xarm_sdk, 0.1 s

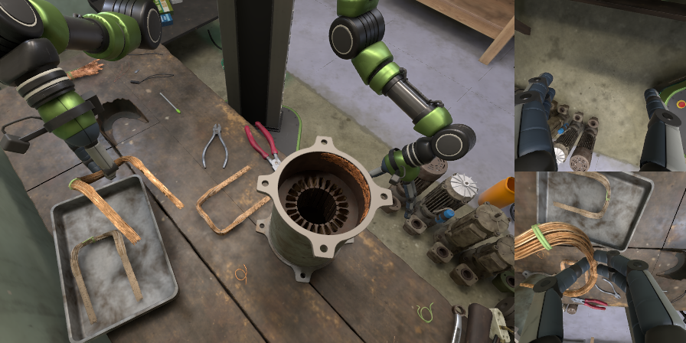R 633 -145 970, 9 0 -100, -53 -85 -5, 3, tips 0 -21 145, 12 -1 143, -12 -1 143. L 446 458 665, 37 -5 -93, -48 -86 -15, 126, tips 0 75 145, 12 -74 147, -12 -74 147. Camera 845 159 1403, -50 -7 -87, -17 99 1
right.set_servo_cartesian([632.7, -144.8, 969.6, -177.4, -4.6, -32.2])
right.set_gripper_position(19)
right.move_thumb(0.0, -20.9, 144.6)
right.move_index(11.5, -1.2, 143.4)
right.move_middle(-11.5, -0.7, 143.2)
left.set_servo_cartesian([445.9, 458.2, 665.1, -170.9, -20.3, -32.4])
left.set_gripper_position(850)
left.move_thumb(0.0, 75.2, 145.4)
left.move_index(11.5, -74.1, 146.5)
left.move_middle(-11.5, -74.1, 146.5)

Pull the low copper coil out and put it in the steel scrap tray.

right.set_servo_cartesian([633.3, -164.5, 937.8, -180.7, 4.2, -41.3])
right.set_gripper_position(0)
right.move_thumb(0.0, -0.7, 136.8)
right.move_index(11.5, -16.4, 134.6)
right.move_middle(-11.5, -16.6, 133.7)
